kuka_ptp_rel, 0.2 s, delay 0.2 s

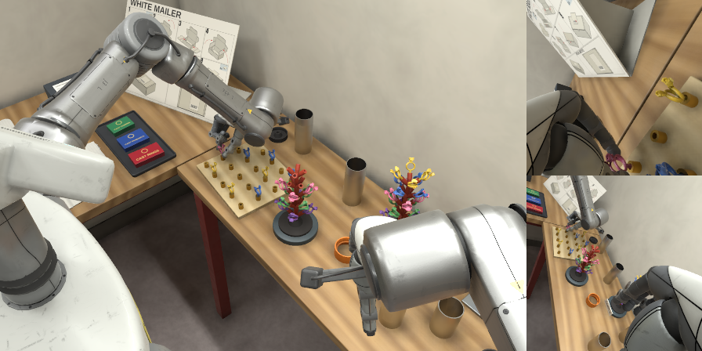R joints 80 96 -49 133 -71 64 -161, 388 -196 389, 0 0 -100, 71 70 0, 104, tips 9 -10 133, 25 112 135, 7 113 135, -11 113 131. L joints 87 53 -122 87 86 -86 124, 606 468 47, -43 9 -90, -13 -99 -3, 7, tips 16 -35 134, 17 -68 135, 7 -47 78, -11 -44 70. Torso joints 721. Base. Camera 69 -405 960, 43 56 -71, 77 -64 -3

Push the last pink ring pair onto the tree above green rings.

R: PTP_REL {A1 -0.11, A2 0.04, A3 -0.05, A4 0.09, A5 -0.10, A6 -0.13, A7 0.01}
L: PTP_REL {A1 3.13, A2 2.16, A3 0.68, A4 2.49, A5 0.28, A6 0.29, A7 -2.71}
L: GRIP(0.0)
L: SET_thumb({thumb_x 1.1, thumb_y -0.3, thumb_z -0.1})
L: SET_middle({middle_x 0.1, middle_y -0.1, middle_z -2.3})
L: SET_ring({ring_x 0.0, ring_y 0.0, ring_z -1.2})
SET_torso({t1 1.0})
